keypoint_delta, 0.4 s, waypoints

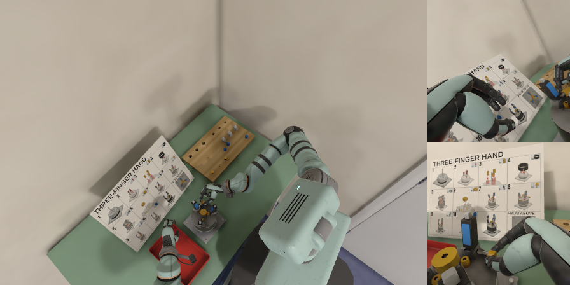R -62 1181 439, -53 63 -57, -74 0 68, 1, tips 13 30 104, 13 49 105, 5 38 53. L -165 1104 305, 14 82 55, 41 46 -79, 24, tips 13 -21 104, 18 -58 105, 4 -58 105. Base. Camera 2086, -1 85 53, 100 1 0

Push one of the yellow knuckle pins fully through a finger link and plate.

R498500498496499502503499496t501509497i501491497m500500500 L500500500499498504502502497t500500500i500500501m500500500 B500500500
